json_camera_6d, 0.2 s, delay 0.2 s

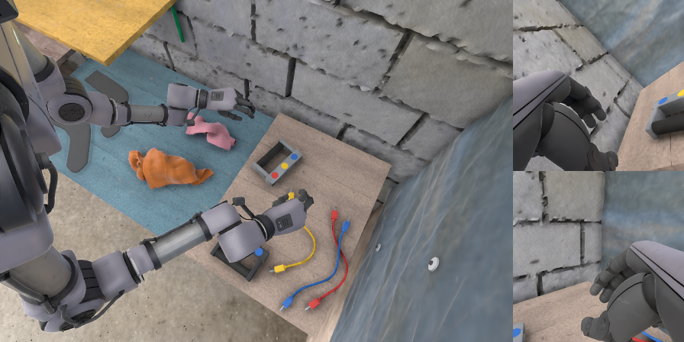R 102 69 769, 26 -28 92, 92 -21 -32, 27, tips 15 26 124, 22 68 125, 5 68 125, -11 40 66, -27 38 59. L -39 -187 957, 65 28 71, -75 14 64, 40, tips 15 -19 124, 23 -75 125, 5 -74 125, -11 -40 66, -27 -38 59. Base. Camera 917, -2 -41 -91
{"right": {"position": [0.102, 0.069, 0.769], "rotation": [-0.284, -0.936, -0.206, 0.923, -0.208, -0.324], "gripper": 0.027, "thumb": [0.015, 0.026, 0.124], "index": [0.022, 0.068, 0.125], "middle": [0.005, 0.068, 0.125], "ring": [-0.011, 0.040, 0.066], "little": [-0.027, 0.038, 0.059]}, "left": {"position": [-0.039, -0.187, 0.957], "rotation": [-0.078, 0.951, -0.300, -0.754, 0.140, 0.641], "gripper": 0.040, "thumb": [0.015, -0.019, 0.124], "index": [0.023, -0.075, 0.125], "middle": [0.005, -0.074, 0.125], "ring": [-0.011, -0.040, 0.066], "little": [-0.027, -0.038, 0.059]}, "base": [0.000, 0.000, 0.000]}

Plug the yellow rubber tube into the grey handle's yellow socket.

{"right": {"position": [0.113, 0.069, 0.800], "rotation": [-0.148, -0.986, -0.082, 0.985, -0.139, -0.106], "gripper": 0.028, "thumb": [0.015, 0.025, 0.124], "index": [0.022, 0.068, 0.125], "middle": [0.005, 0.068, 0.125], "ring": [-0.011, 0.040, 0.066], "little": [-0.027, 0.038, 0.060]}, "left": {"position": [-0.005, -0.156, 0.929], "rotation": [-0.371, 0.901, -0.223, -0.745, -0.145, 0.650], "gripper": 0.040, "thumb": [0.015, -0.019, 0.124], "index": [0.023, -0.074, 0.126], "middle": [0.005, -0.074, 0.125], "ring": [-0.011, -0.040, 0.065], "little": [-0.027, -0.038, 0.060]}, "base": [0.000, 0.000, 0.000]}
